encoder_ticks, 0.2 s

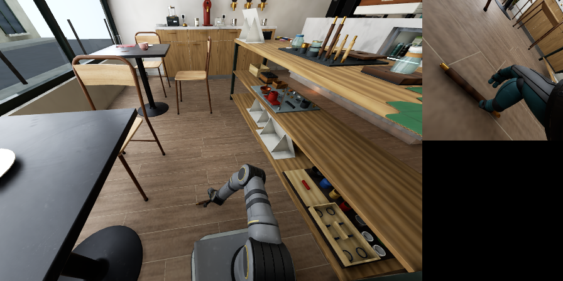R joints 16 86 23 92 12 -33 -41, 493 74 60, 0 0 -100, 99 12 0, 41, tips 13 12 104, 20 66 105, 5 67 105. Torso joints 25. Base. Head -9 41. Camera 23 146 1005, 74 -11 -66, -15 -99 0
2227,3030,2312,3095,2187,1669,1586,41,13,12,104,20,66,105,5,67,105,25,0,0,2048,1950,2518

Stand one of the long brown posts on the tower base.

2229,3034,2314,3092,2187,1669,1583,42,13,12,104,20,66,105,5,67,105,22,0,0,2048,1951,2518
